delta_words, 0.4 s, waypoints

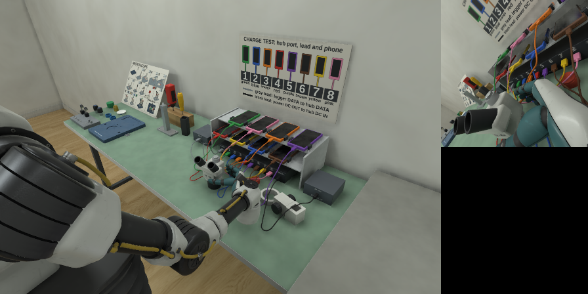R -24 615 803, -78 12 62, 62 0 78, 94, tips 15 -8 124, 21 101 125, 4 101 125, -13 101 122, -27 97 106. Base. Camera 1442, -2 52 85, 100 4 0

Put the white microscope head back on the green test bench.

R right 46 up 58 near 56 tipnear 5 tipright 6t500500500i500500500m500500500r500500500l499504498 B500500500
